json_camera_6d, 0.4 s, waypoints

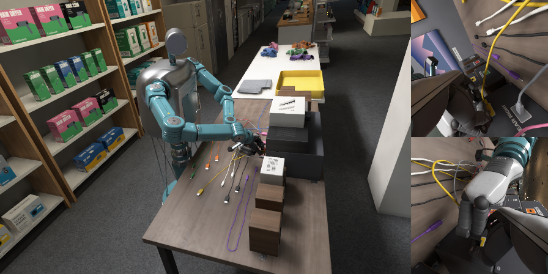R 290 75 1196, 67 71 19, 29 -49 83, 6, tips 20 33 107, 18 62 108, 7 45 62. L 262 71 1202, 90 39 -19, 39 -53 76, 5, tips 18 -30 107, 19 -57 108, 7 -43 74. Base. Camera 830, -12 -84 -52
{"right": {"position": [0.290, 0.075, 1.196], "rotation": [-0.681, 0.503, 0.531, 0.285, -0.486, 0.826], "gripper": 0.006, "thumb": [0.020, 0.033, 0.107], "index": [0.018, 0.062, 0.108], "middle": [0.007, 0.045, 0.062]}, "left": {"position": [0.262, 0.071, 1.202], "rotation": [-0.196, 0.754, 0.627, 0.389, -0.527, 0.755], "gripper": 0.005, "thumb": [0.018, -0.030, 0.107], "index": [0.019, -0.057, 0.108], "middle": [0.007, -0.043, 0.074]}, "base": [0.000, 0.000, 0.000]}

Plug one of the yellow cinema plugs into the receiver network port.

{"right": {"position": [0.297, 0.078, 1.194], "rotation": [-0.681, 0.504, 0.532, 0.286, -0.486, 0.826], "gripper": 0.000, "thumb": [0.020, 0.060, 0.087], "index": [0.025, 0.034, 0.087], "middle": [0.007, 0.045, 0.062]}, "left": {"position": [0.268, 0.072, 1.200], "rotation": [-0.196, 0.754, 0.627, 0.390, -0.527, 0.755], "gripper": 0.000, "thumb": [0.018, -0.037, 0.107], "index": [0.020, -0.051, 0.108], "middle": [0.007, -0.043, 0.074]}, "base": [0.000, 0.000, 0.000]}
